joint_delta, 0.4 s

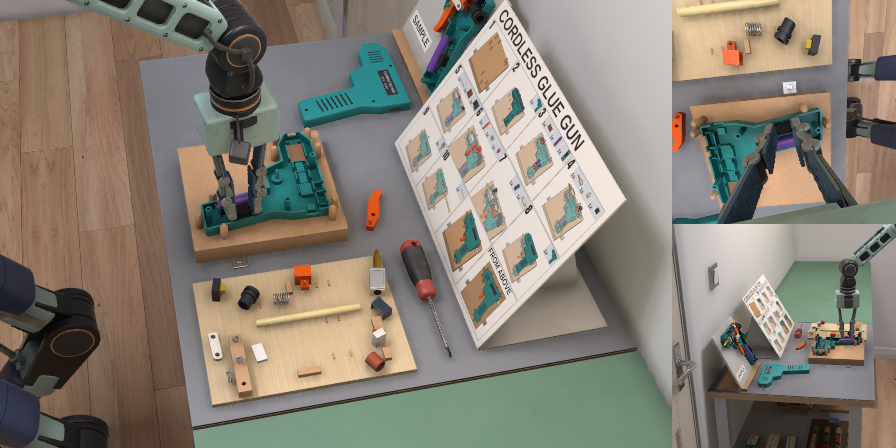R joints 51 29 50 114 -30 50 -83, 455 -74 889, 0 0 -100, -99 -15 0, 23. Torso joints 293. Base. Camera 338 -1027 1880, 17 66 -73, 97 -23 3

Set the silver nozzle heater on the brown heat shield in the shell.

R501499501500501501499508 B500500500
